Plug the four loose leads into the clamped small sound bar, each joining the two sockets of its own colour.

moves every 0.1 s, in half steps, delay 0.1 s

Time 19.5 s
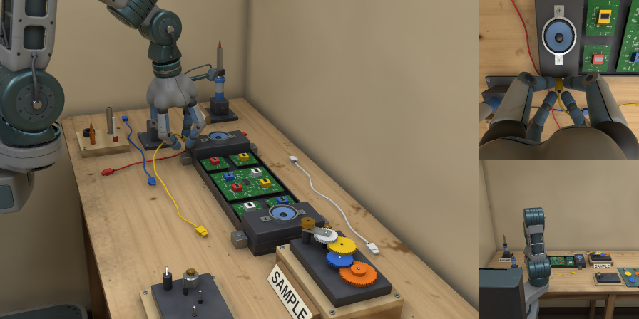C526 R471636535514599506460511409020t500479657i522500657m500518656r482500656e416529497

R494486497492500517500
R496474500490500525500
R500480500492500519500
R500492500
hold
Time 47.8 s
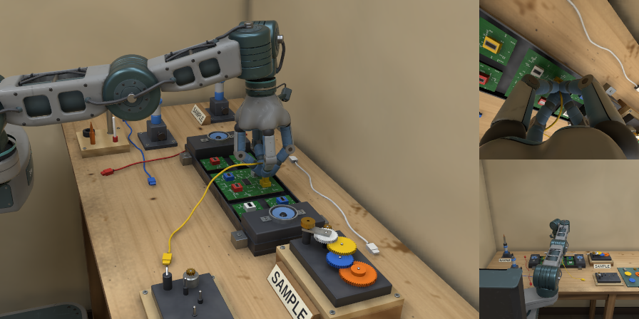C526 R518635499508599489520488403002t500488653i512500654m500509652r493500652e458586480

hold
hold
hold
hold
hold
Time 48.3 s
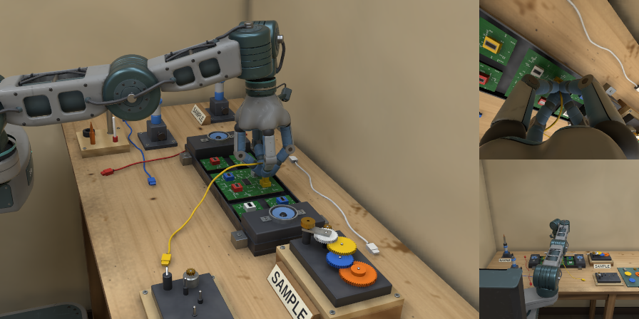C526 R518635499508599489520488403002t500488653i512500654m500509652r493500652e458586480

R500518500t500521486i467500473m500471477r528500477
R500510500t500512492i478500484m500482487r516500487
R500506500t500495500i500500498m500504500r495500500
R500500500t500485503i515500503m500518505r480500505
Rt500483504i518500504m500522506r477500506
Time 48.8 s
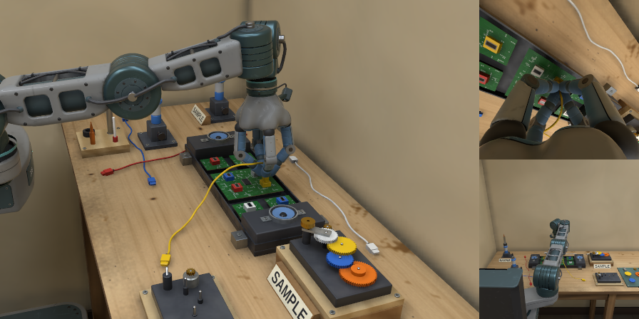C526 R518635499507599490520488403006t500485653i513500653m500510651r491500651e458585480

Rt500487504i518500504m500522506r480500506
Rt500495502i508500502m500509503r492500503
Rt500500501i502500501m500501501r498500501
Rt500501500i499500500r501500500
hold
R500494500i499500500
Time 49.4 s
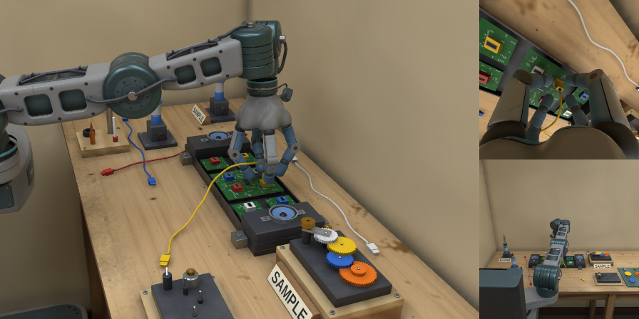C526 R518635499507599490520489403039t500471658i530500658m500529658r471500658e458585480

R500484500
R500464500500500502500
R500442498499500506500
R499414494497490510500
R493400485497474512500
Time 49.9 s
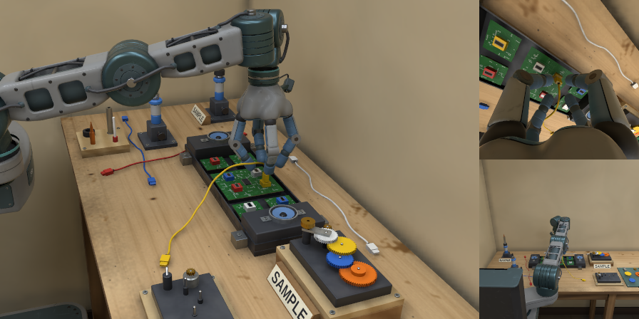C526 R518626499504599490520489403038t500471658i529500658m500529658r471500658e458572481

R482426470497444508500
R474466456498420504500
R471494445498408504500e470500455
R470500447498404502500e462510451
R468502451498404502500e460512452
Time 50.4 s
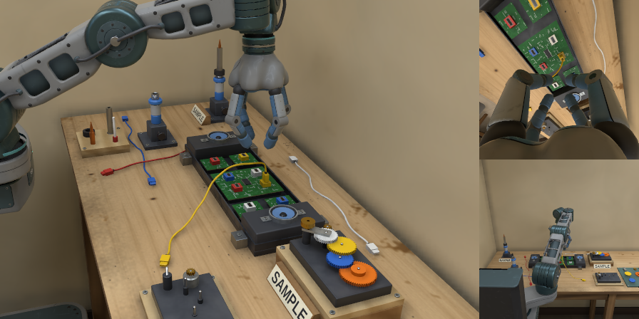C526 R513613491505599489567489426038t500471658i529500658m500529658r471500658e453562476

R468502453498404502500e458510454
R468502457498404502500e456506456
R468500457498404502500e457504458
R466500457498404502500e457504460
R465502459498404500500e455502460
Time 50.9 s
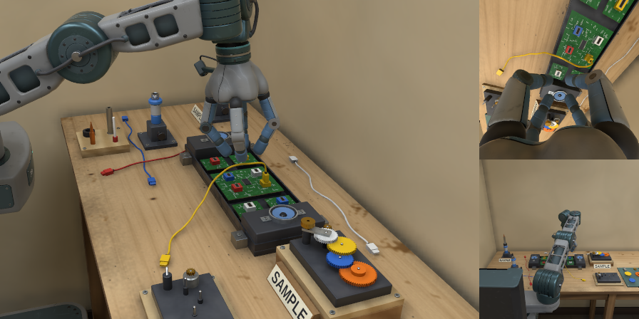C526 R504613478512599495599489512038t500471658i529500658m500529658r471500658e439565462

R463500461500404500500e455494460
R461498461500404500500e457492462
R461502461498404500500e463488465
R459502460498404500500e463484467
R455498460500404500500e463480467
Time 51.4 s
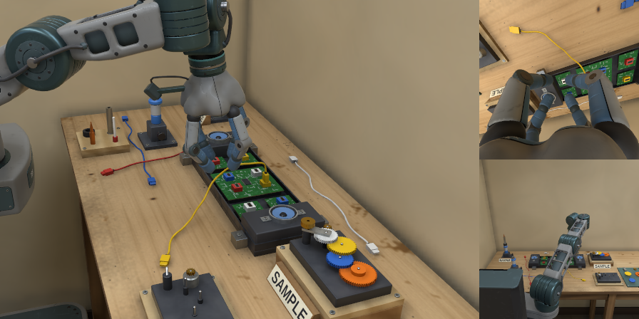C526 R494613468513599505554489583038t500471658i529500658m500529658r471500658e429563453

R453506458500404500500e463482469
R453518458500404498500e460492471
R453534458500404498500e466514471
R451560458500406496500e466540471
R455582460500412496500e472558474
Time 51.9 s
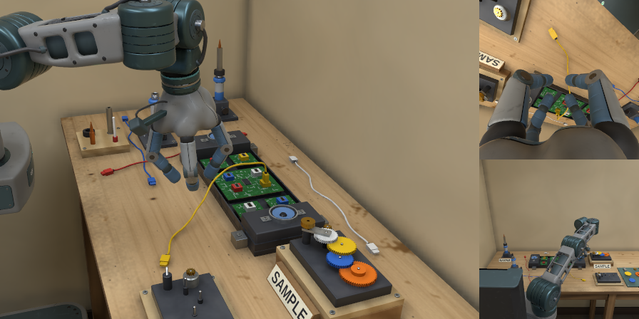C526 R482618457506599513472489595038t500471658i529500658m500529658r471500658e419565445

R463584467500430498500e478562480
R476566476500450498500e483550487
R487536487500474500500e488528495
R494514496
R500502500500498500500
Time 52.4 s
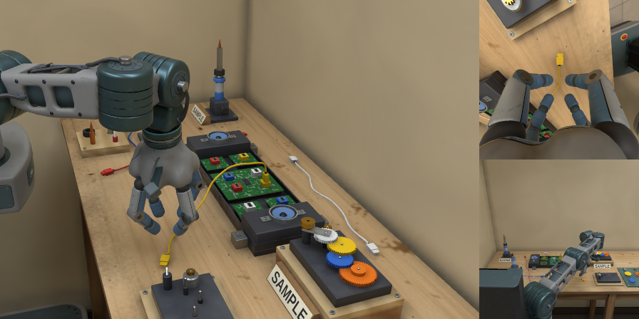C526 R474634451500599516432489572038t500471658i529500658m500529658r471500658e415575442

hold
R500498500
hold
hold
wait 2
R501514494500504500500
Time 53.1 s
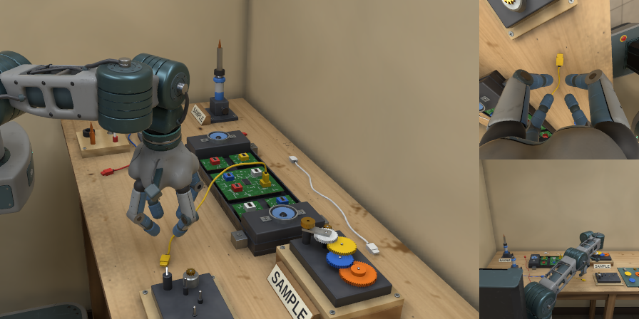C526 R474634451500599516432489572038t500471658i529500658m500529658r471500658e415575442

R499530488500508500500
R499538484500508500500
R499538486500506500500
R499536492500504500500
R500530496e487526507
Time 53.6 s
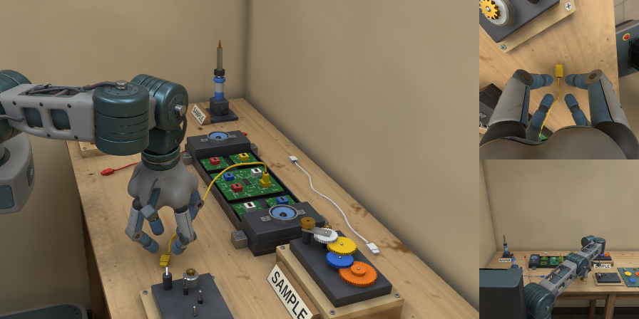C526 R474643447501599516436489576038t500471658i529500658m500529658r471500658e414583440

R500518500e489514507
hold
hold
R500504500t500505500i495500500m500494500r505500500
R500506500
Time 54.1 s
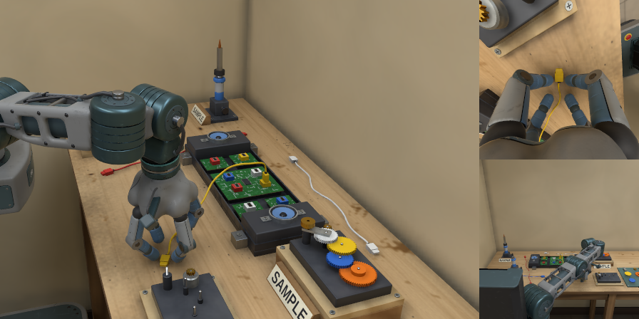C526 R474645447501599515436489576036t500473657i528500657m500528658r472500658e413585441

Rt500505500i495500500m500494500r505500500
Rt500505500i495500500m500495500r505500500
Rt500501500i498500500m500496499r503500499
Rt500502499i496500499m500495498r504500498
Rt500503499i496500498m500495498r505500498
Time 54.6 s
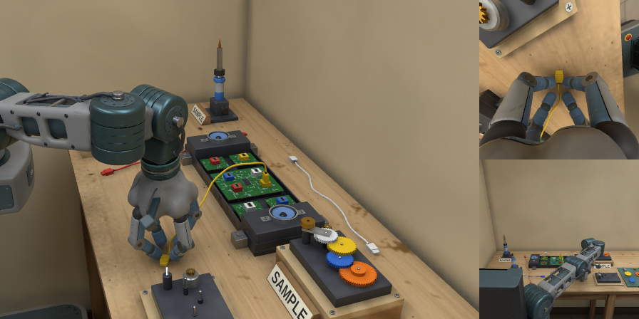C526 R474645447501599515436489576023t500478657i522500657m500520657r479500657e413585441

hold
R500496502
R500488504502502500500
R501466512500514500500
R504446522500530500500
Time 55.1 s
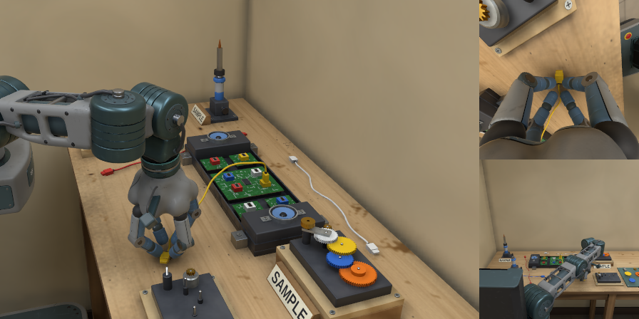C526 R475642448502599516439489578018t500479657i521500657m500516656r483500655e413582442

R507442537500546500500e500462518
R506464529500534500500
R503488512500514500500
hold
hold
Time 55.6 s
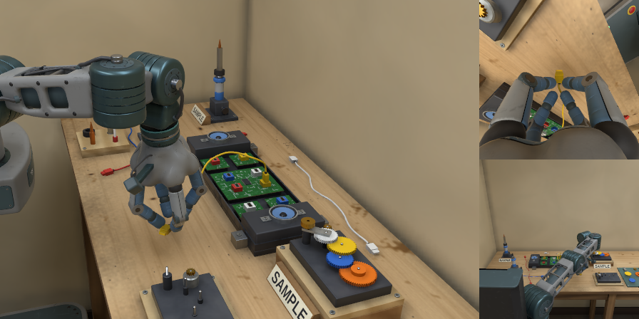C526 R476634453506599515458489590018t500479657i521500657m500516656r483500655e412577445

hold
hold
hold
R500502500
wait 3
R503490516490516505500
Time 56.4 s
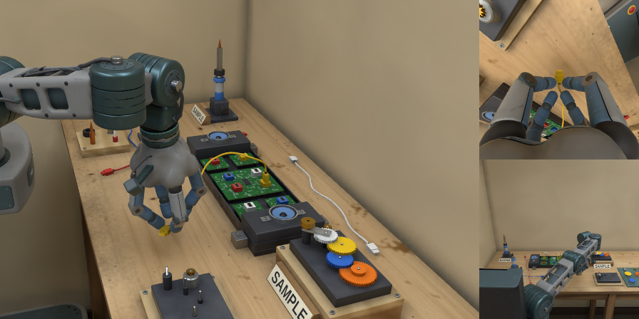C526 R476635453505599515457489590018t500479657i521500657m500516656r483500655e412578444

R505480535479536510500
R507478557479560512500
R507484563485578511500
R507490563494586505500e506494545
R505492563498588502500e507496535
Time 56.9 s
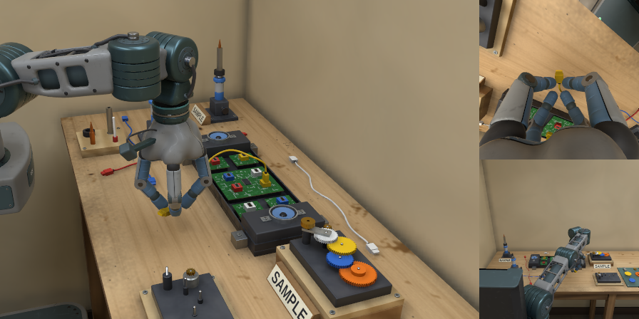C526 R477631464500600501504499600018t500479657i521500657m500516656r483500655e414574457

R503494560500588500500e501494532
R501496560500588500500e501496532
R499494558500588500500e497496532
R499494558500588500500e501498530
R497496560500588498500e501502530
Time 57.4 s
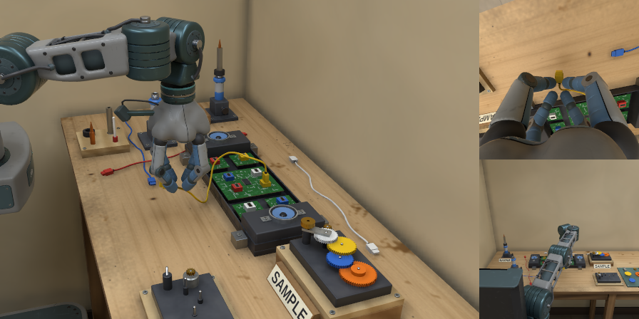C526 R477629480500600500574500567018t500479657i521500657m500516656r483500655e414573465

R497498562500588498500e499502532
R499500562498590496500e499508536
R501500564497590494500e501516540
R502500566495588494500e506524545
R500502568494588496500e504522549
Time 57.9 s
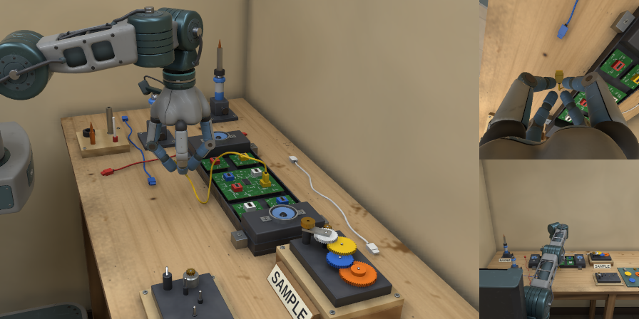C526 R477629496503600497600497494018t500479657i521500657m500516656r483500655e415576475

R500502570492588495500e514518547
R500502572492588497500e526512546
R502502574490588497500e536502545
R502502572490586499500e540496546
R503500564492574499500
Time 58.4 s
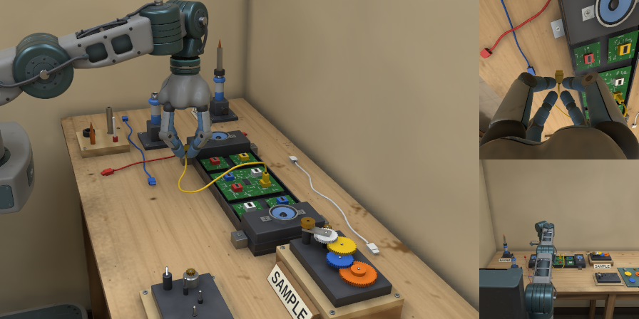C526 R477629514499599488566492425018t500479657i521500657m500516656r483500655e422578487

R502500550494558501500
R500498526498532500500
R499500510
hold
hold
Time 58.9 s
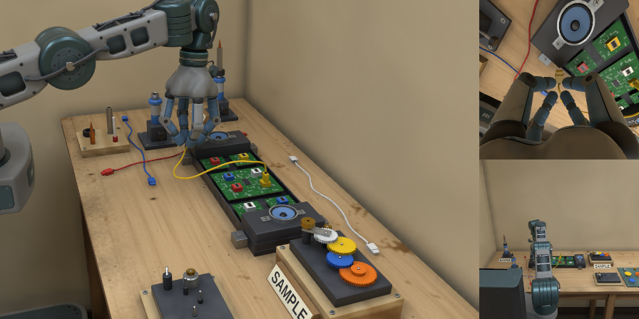C526 R477629523494599486536489407018t500479657i521500657m500516656r483500655e425577492

R500502500500500500500
R502502504
R507506513498500502500
R508512519
R509518517498500500500
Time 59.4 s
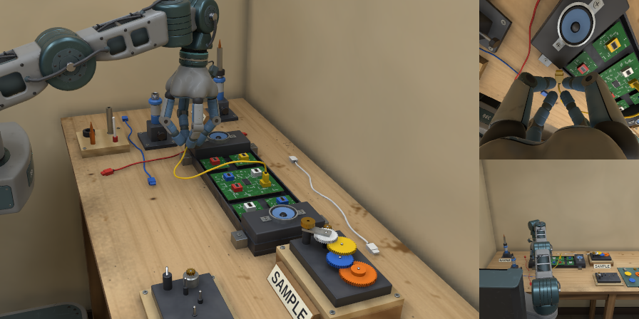C526 R478630525493599485536489408018t500479657i521500657m500516656r483500655e427578493

R505520510500500498500
R504524504506500497500e495510492
R500522500512500495500e484498481
R498516498517500493500t500502499i498500500
R498516498514500495500
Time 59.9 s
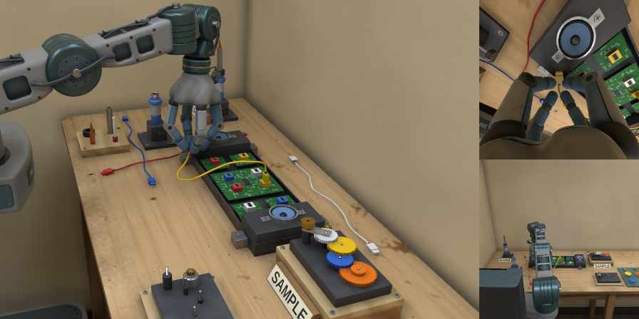C526 R479635527496599491536493407018t500479657i521500656m500516656r483500655e425580491

hold
Ri495500498
hold
hold
R500502500502500498500
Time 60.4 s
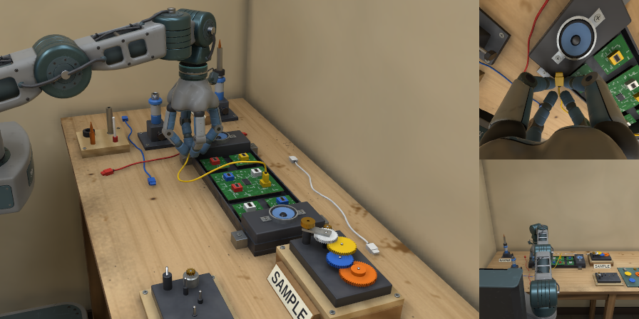C526 R479636526498600496536497407018t500480657i522500657m500516656r483500655e424580490

hold
hold
hold
R500498500
R498492500500502500500
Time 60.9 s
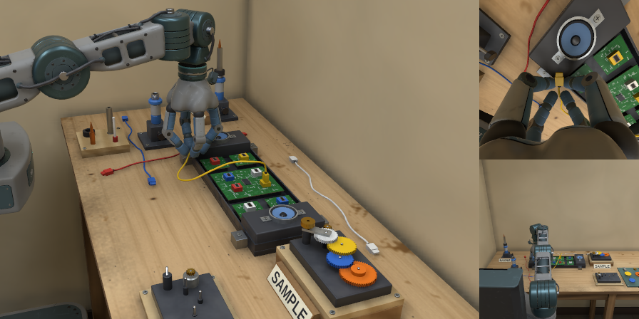C526 R479636526499600497536497407018t500480657i522500657m500516656r483500655e423581490

R490480505494516503500
R481472512485534509500
R472478518479550514500
R468490521474560520500
R468496519476562522500e526464544
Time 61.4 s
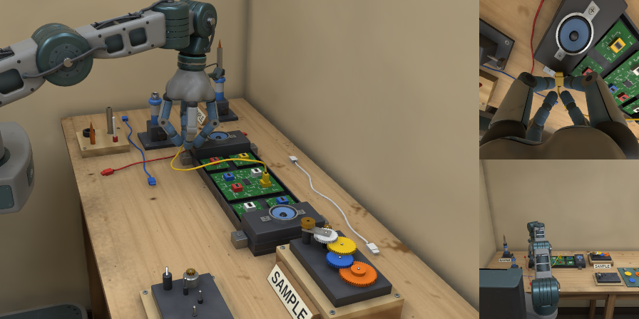C526 R474632529489599487510489401018t500479657i522500657m500516656r483500655e425573496

R472498520480560522500e524488544
R474506518484554521500e527516540
R477518516488546521500e529530533
R485518511491530515500e522526520
R494508505496514506500e507514507
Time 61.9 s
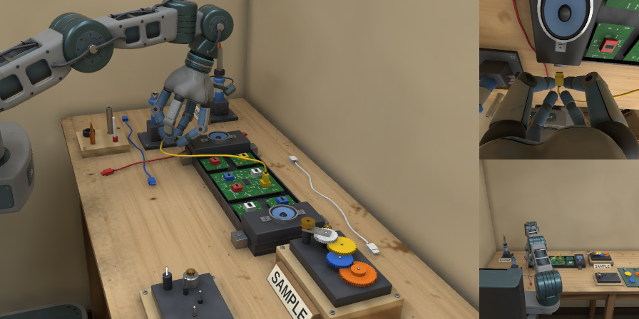C526 R467634533462591485468472410018t500479657i522500657m500516656r483500655e432575505

Re502504502
hold
hold
hold
hold
Re502494502
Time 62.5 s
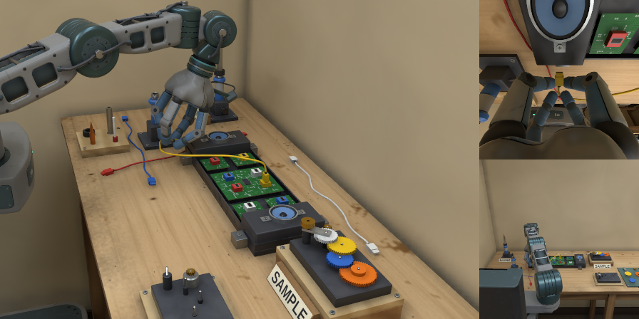C526 R466634534461591485465470411018t500479657i522500657m500516656r483500655e432576505

Re502482504
hold
R504506500500500498500e502488504
R510512503503500494500e498492504
R514512505503500494500
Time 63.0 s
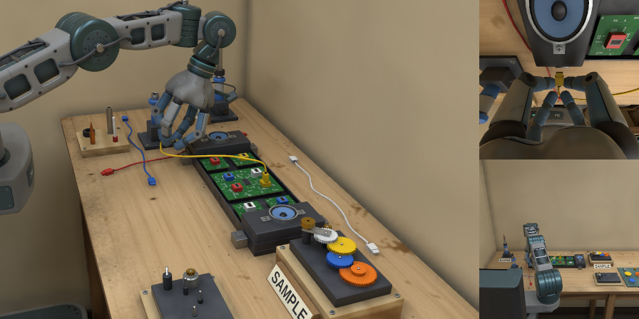C526 R467635534462592486465472411018t500479657i522500657m500516656r483500655e432573506

R514506505
R512502505501500494500
R506498503503500490500
R502496500505500486500
R502496502505500486500
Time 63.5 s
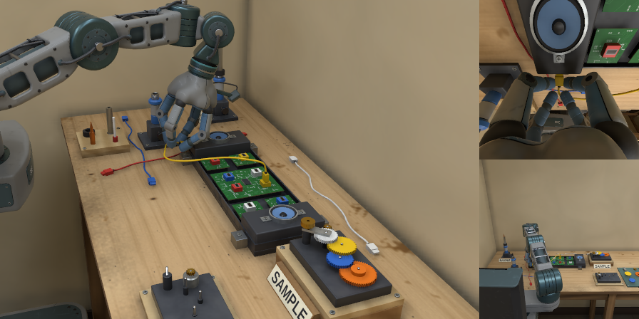C526 R469636535467594487463475410018t500480657i522500657m500516656r483500655e432573506

R502496502505500486500
R502496502505500486500
R502496500505500486500
R502496500505500486500
R502498500505500486500
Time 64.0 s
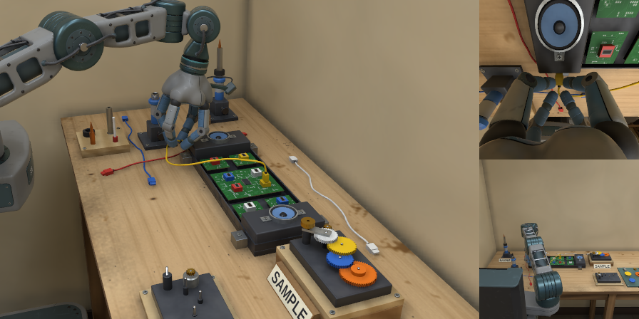C526 R470635535479597492461484409018t500479657i522500657m500516656r483500655e425573504

R500498500505500486500
R500498500505500486500
R500498500505500486500
R502498500505498486500
R502498500505500486500
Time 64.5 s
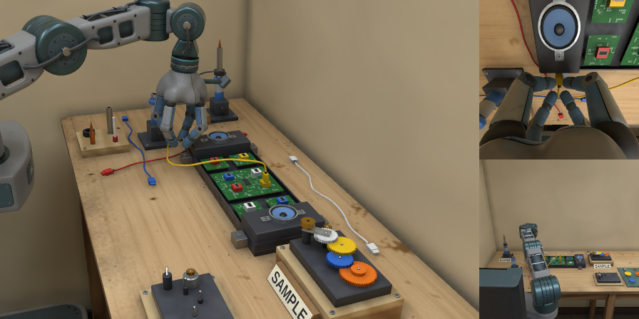C526 R470635535491599496460493409018t500479657i522500657m500516656r483500655e418575503

R504498502505500486500
R502498500505500488500e491518513
R502498500505500488500e504520522
R500500502505500486500e506522525
R500500500503500486500
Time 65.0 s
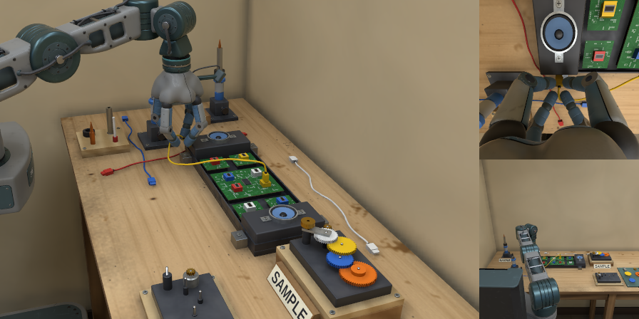C526 R471634535504600502459503409017t500479657i522500657m500516656r483500655e414580506

R500500500503500488500e499520512
R502500500503500492500
hold
R498500500
R492498497498500504500
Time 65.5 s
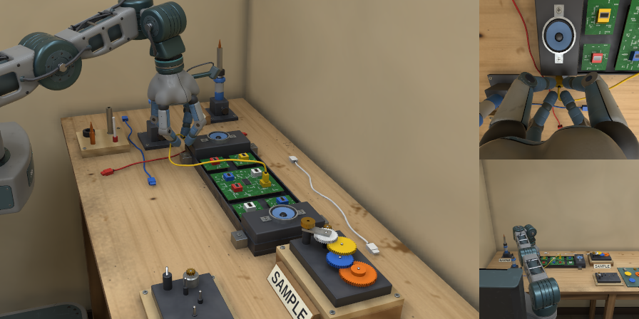C526 R471634535510599504460508409017t500479657i522500657m500515656r483500655e413583508

R494490497495500514500
R498476500490500525500
R502476502490500523500
Re514468497
hold
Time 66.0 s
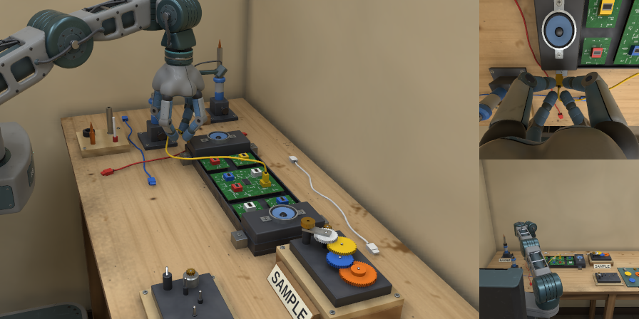C526 R470630535495600498459496409018t500479657i522500657m500516656r483500655e419572507

R498498498
hold
R506500499500500502500t500504499i494500498m500498499r502500499
R526496496497500512500t500507497i489500495m500494497r506500497
R551494492492500521500t500508496i487500494m500492496r508500496
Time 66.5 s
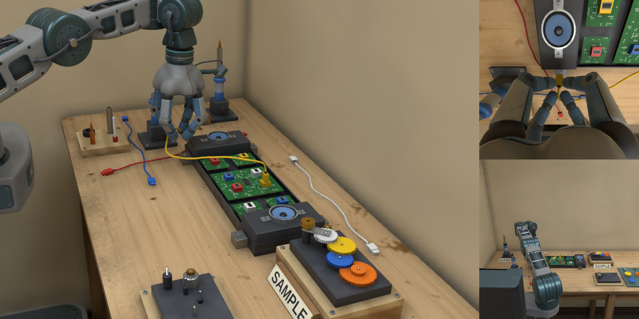C526 R471630535494600498460496409017t500479657i521500657m500515655r484500655e419572507

R567496490490500525500r507500497
R569500490490498527500t500507497
R567500488490498527500t500504499i492500497m500501501r499500501e591468514
R561500489490500523500e577470513
R553498490492500519500t500505498i491500496m500499500e567476514
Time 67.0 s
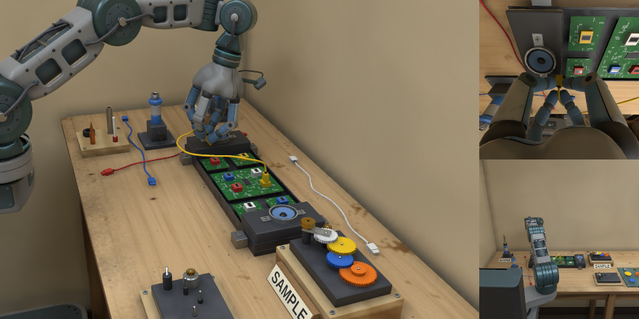C526 R487630532471595488464478410013t500480657i521500657m500511654r488500654e443562510

R549500494494500518500t500507497i489500495m500497498r503500498e561480515
R547500494495500516500t500505498i492500497m500500499r501500500e557490515
R543500492495500516500e557514513
R541500491495500516500i491500496m500499500e559542517
R543502490493500513500m500499500e556564521
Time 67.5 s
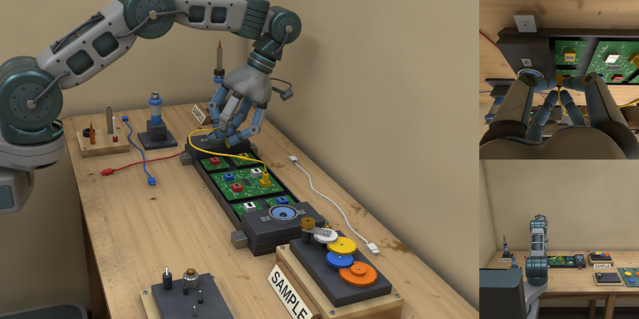C526 R498629530456588483469466411013t500480657i521500657m500512654r487500654e459559514

R541504493493500513500t500506497i489500495m500497499r503500498e553572533
R529504492495500512500t500508496i487500494m500495497r505500497e537558531
Rt500509496i485500493m500494497r506500496
Rt500509496i484500492m500493496r507500496
Rt500506497i489500495m500499499r501500499
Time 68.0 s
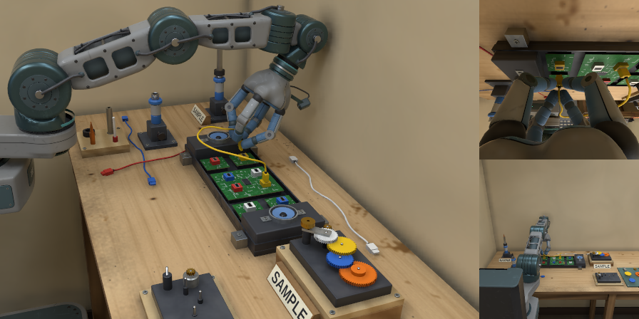C526 R504630528448583479472460413010t500481656i521500657m500510653r489500653e470573520

Rt500504499i492500497m500502501r498500501
hold
hold
Rt500505498
hold
R504502502e503504510
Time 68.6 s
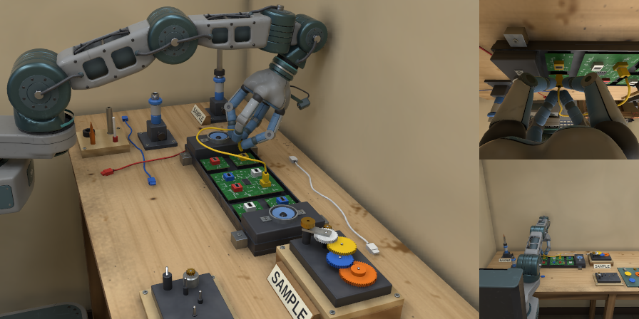C526 R504630528448583479472460413013t500480657i521500657m500512654r487500654e470573520

Re503502516
R502502502
hold
hold
hold
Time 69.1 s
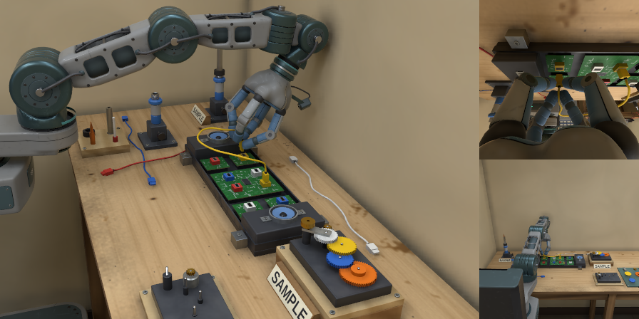C526 R505630528448583479472460413013t500480657i521500657m500512654r487500654e470573522

hold
R504504502500500498500
R506510504502500496500
R506512504502500496500
R502510502
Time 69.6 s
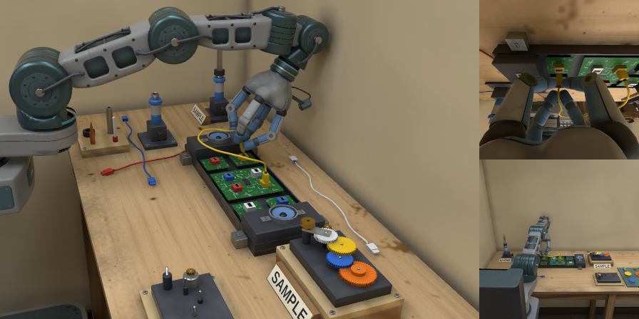C526 R506631529449584480471461412013t500480657i521500657m500512654r487500654e470573522

R500510500
R500508500
R500508500
R500510500
R500512500t500506497i490500495m500498499r502500499
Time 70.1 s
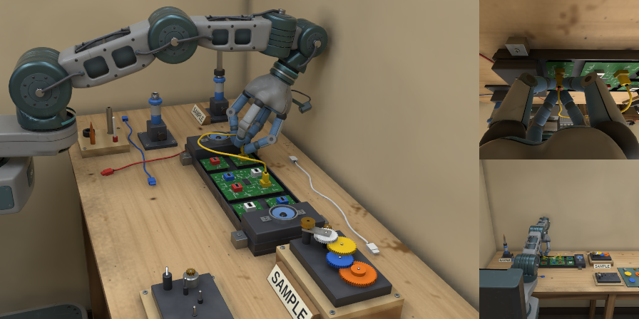C526 R506633529450584480471462412013t500480657i521500657m500512654r487500654e470573522

R500512500t500506497i488500494m500496498r504500498
R500512500t500507497i486500493m500494497r506500497
Rt500507497i484500493m500493497r507500497
Rt500508497i483500492m500492496r508500496
Rt500509496i482500492
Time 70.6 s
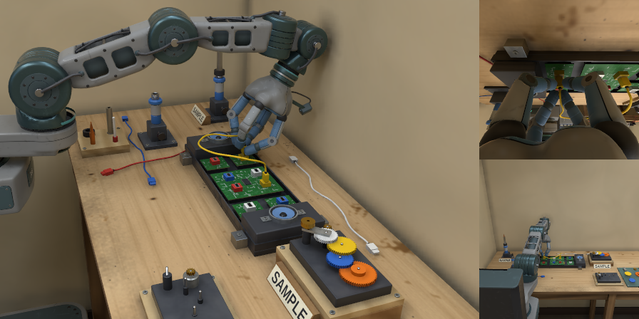C526 R506634529450584480471462412009t500482656i521500657m500510653r489500653e470574522

hold
R498510502i482500491
R498512502
R498516504
R498518504
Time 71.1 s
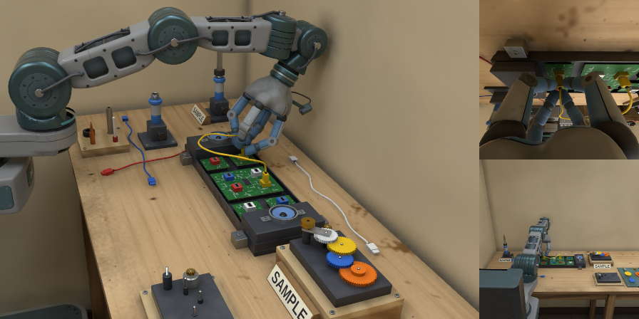C526 R506634529450585480470462412008t500482655i521500657m500509653r489500653e470574522

R498520504
R498522504
hold
R498514502500500500500
hold
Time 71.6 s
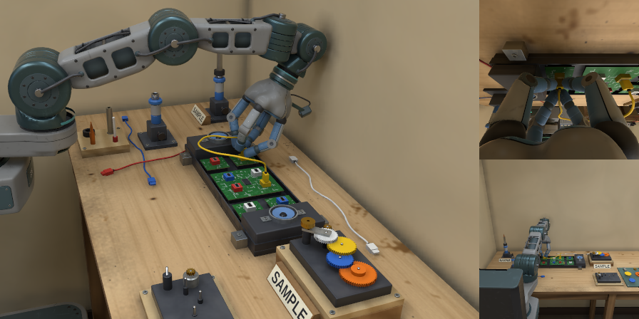C526 R506636529450585480470462412008t500482656i520500656m500509653r489500653e470574522

hold
R498508502t500507497i487500494m500494497r506500497
R498504502t500502499i495500498m500498499r502500499
R498502502t500499500i501500500m500501500r499500500
R500500502t500497500i503500500m500503500r497500500
